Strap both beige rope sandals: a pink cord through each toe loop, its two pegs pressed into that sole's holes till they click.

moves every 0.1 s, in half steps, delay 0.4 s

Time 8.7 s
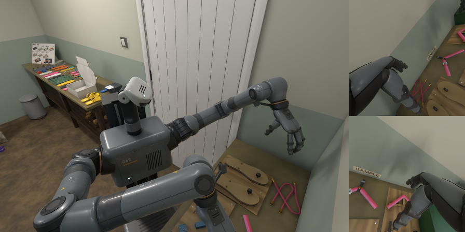C536 R528644300500600499545499411096t517487622i529606624m506607625r482607621e432610298 L605630380500600501456500590096t517513622i529394623m506393625r482393621e564643459

hold
R500496500 L500496500
R500488500e500490500 L500488500e500490500
R500478500e500478500 L500478500e500478500
R500470500e500468500 L497470500e499468502
R499462502e500462500 L497462500e500462500
R499452502e500456500 L500452500e502456497
R500448500e499454502 L500448500e502452497
R500454500e500458500 L500454500e501456498
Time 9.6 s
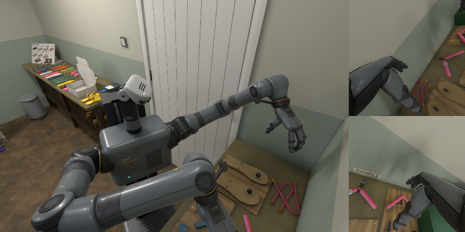C536 R528639300500600499545499411096t517487622i529606624m506607625r482607621e432605298 L604625380500600501456500590096t517513622i529394623m506393625r482393621e564638459

R498456499e500458500 L500456500e500458500
R500458500e500458500 L500458500e500458500
R500458500e500458500 L500458500e500458500
R500462500e500458500 L500460500e499460502
R500460500e500458500 L500460500e499460502
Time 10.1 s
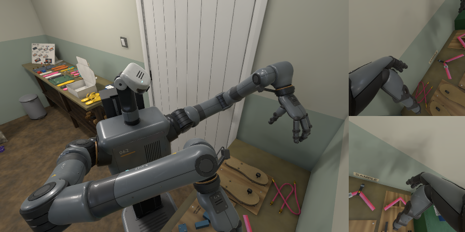C536 R528627301500600499545499411096t517487622i529606624m506607625r482607621e432593299 L605613380500600501456500590096t517513622i529394623m506393625r482393621e565626459

R499458502e500458500 L499458502e500460500
R499456502e500458500 L499458502e500458500
R498458499e500460500 L500458500e500458500
R498462499e500462500 L498462499e500460500
R500462500e500462500 L498462499e500462500
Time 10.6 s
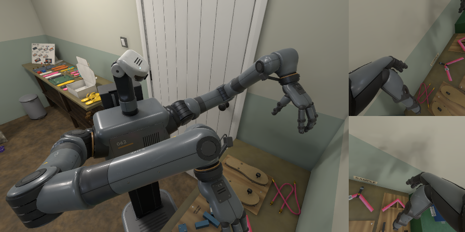C536 R528614301500600499545499411096t517487622i529606624m506607625r482607621e432581299 L605600380500600501456500590096t517513622i529394623m506393625r482393621e565614459

R500462500e500462500 L500462500e500462500
R500462500e500462500 L500462500e500462500
R500464500e500462500 L500464500e500464500
R500462500e500462500 L500462500e500462500
R500462500e500462500 L500462500e500462500
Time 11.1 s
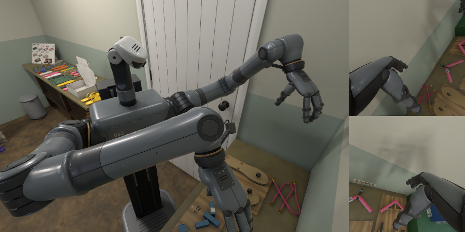C536 R528604300500600499545499411096t517487622i529606624m506607625r482607621e432570299 L605590380500600501456500590096t517513622i529394623m506393625r482393621e565603459

R499462502e500462500 L500462500e500462500
R499466502e498464499 L499466502e499464502
R500474500e500468497 L499474502e497470505
R498486499e500480497 L498486499e498482503
hold
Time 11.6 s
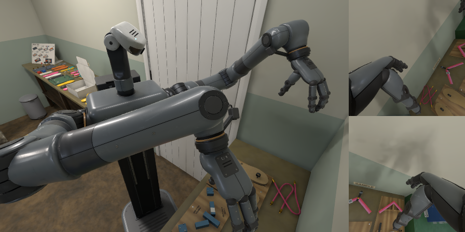C536 R528594301500600499545499411096t517487622i529606624m506607625r482607621e432560299 L605580380500600501456500590096t517513622i529394623m506393625r482393621e565592459

L500498500
hold
hold
R500498500
hold
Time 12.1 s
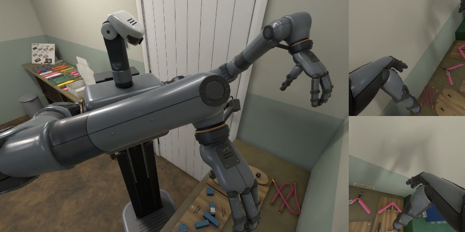C536 R528590301500600499545499411096t517487622i529606624m506607625r482607621e432555298 L604576380500600501456500590096t517513622i529394623m506393625r482393621e564588459

Rm500487500r500495501
Rm500461491r502473499
Ri500499500m500443469r505441478
Rm500452455r504440453
Rm500475460r502463448
Rm500493478
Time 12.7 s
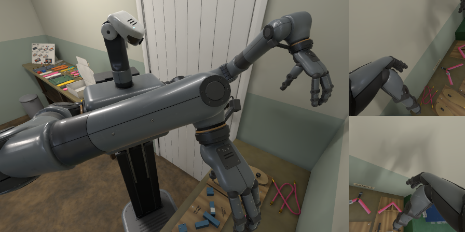C536 R528590300500600499545499411096t517487622i529606624m506600625r482604622e432555298 L605576380500600501456500590096t517513622i529394623m506393625r482393621e564588459

Rr500499489
Rm500499498r500500496
R489508495511508495500t500504501i499491501 L489490495500504497500
R463528484535530485500t500510502i499485502m500500499 L462462481496512492500
R439546472556548476500t500511502i499484498 L438438466493520485500
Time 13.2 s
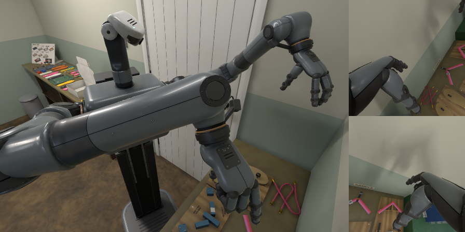C536 R528590300500600499545499411071t517487622i529605624m506544576r487540568e432555298 L605576380500600501456500590096t517513622i529394623m506393625r482393621e564588459

R429552465564558474500t500512500i499487492 L424430462491522481500
R432552462566560475500t500511496i499488486 L419432465492522480500
R444552465563558476500t500510491i499490487 L420440475492524480500
R454554468560558476500t500512485i499490492 L424444483492524480500
R462556466560558476500t500511487i499490497 L420448488493522478500e502470490
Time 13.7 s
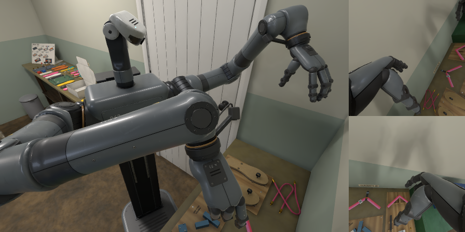C536 R520597298516595527522523405053t517497624i527588624m506544575r487540567e418567292 L596567375508600496467506594096t517513622i529394623m506393625r482393621e566585456

R465560463560560476500t500511492i499490499 L428458491497520481500
R465560459560560474500t500510497i499494500 L459480493498510489500
R467560460560560474500t500511499i499495500
R472558463560558474500t501504499i500496498m500500499
R479548471549550478500t500497500i500498500m500499500
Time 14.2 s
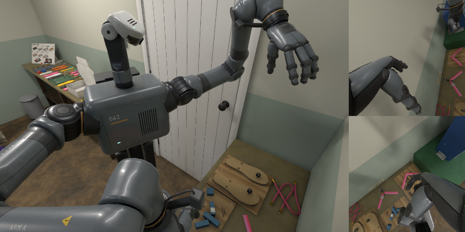C536 R508611289561560553485574434026t517515609i526571609m506544575r487540567e394586291 L575551369527595486490517598096t517513622i529394623m506393625r482393621e568578452

R489526485525528488500t500499500
Rt500502500m500500501
R500500500t500504500
Rt500503499i500498499
Rt500501500i500500499 B500500501
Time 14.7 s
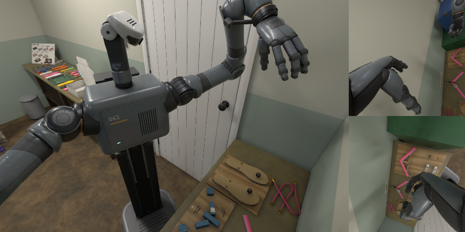C536 R502625278593518532485598489015t518523608i526565609m506544575r487540567e378601298 L572549368529594485493518598096t517513622i529394623m506393625r482393621e568578452

Rt500503499i500496498m500500499 B500500505
Rt501509497i500491496m500500497r500500497 L499498502 B500500512
Rt501513495i499488494 B500500521
Rt499499501i500504502m500500501r500500501 B500500528
R503500502m500500502 B500500534
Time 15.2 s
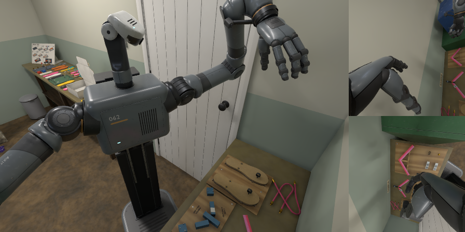C536 R502625278593518532485598489011t518527607i526564608m506544575r487540567e379601297 L572549368529594485493518598096t517513622i529394623m506393625r482393621e568578453

R503500502 B500500540
L500500503 B500500546
B500500552
B500500557
B500500562
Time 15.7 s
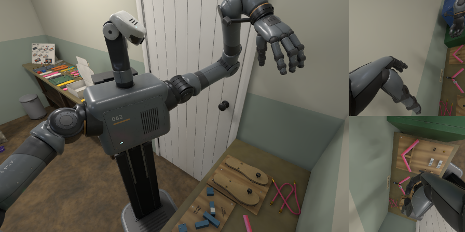C536 R514625284590518541486598487007t517530607i525563608m506544575r487540566e392601290 L575549380530594488483518597096t517513622i529394623m506393625r482393621e562578466

R502498501 B500500567
B500500572
R500500503 B500500575
B500500577
R499500502500498500500 L499500502 B500500579
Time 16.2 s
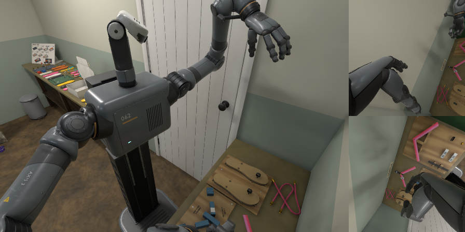C536 R539625301579518559489598485010t517528607i526565609m506544575r487540567e419601280 L577549408532594494463518591096t517513622i529394623m506393625r482393621e546578490

B500500581
B500500583
B500500584
B500500584
B500500583
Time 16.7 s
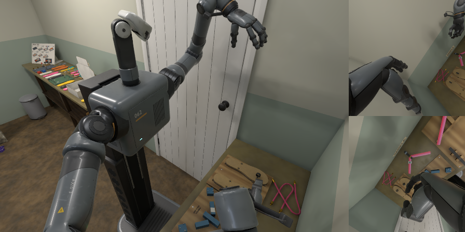C536 R566625332558518580494598482010t517528607i526565609m506544575r487540567e458601277 L571549446533594504438518577096t517513622i529394623m506393625r482393621e517578514

B500500582
B500500579
B500500576
B500500573
B500500570
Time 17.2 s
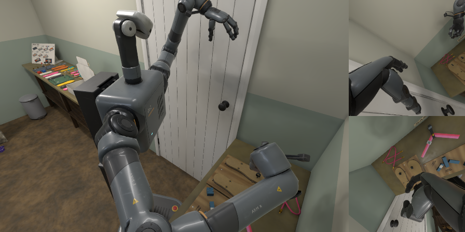C536 R583625372530518594500598481010t517528607i526565609m506544575r487540567e498601287 L553549482530594514417518553096t517513622i529394623m506393625r482393621e479578530

B500500565
B500500560
B500500554
B500500549
B500500543
